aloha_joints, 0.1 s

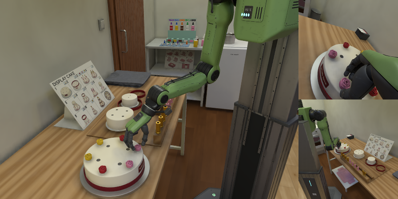R joints -4 6 93 -50 11, 475 -204 109, 5 2 -100, 99 -15 4, 32, tips 15 21 124, 23 68 126, 7 68 126, -10 42 57. Torso joints 930. Base. Camera 856 431 676, -52 -73 -44, -81 59 -3
[-0.065, 0.103, 1.618, -0.871, 0.199, 0.33, 0.015, 0.021, 0.124, 0.023, 0.068, 0.126, 0.007, 0.068, 0.126, -0.010, 0.042, 0.057, 0.930, 0.000, 0.000, 0.000]

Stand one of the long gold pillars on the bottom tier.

[-0.104, 0.130, 1.764, -0.979, 0.235, 0.40, 0.015, 0.020, 0.124, 0.023, 0.073, 0.125, 0.007, 0.073, 0.126, -0.010, 0.041, 0.063, 0.930, 0.000, 0.000, 0.000]
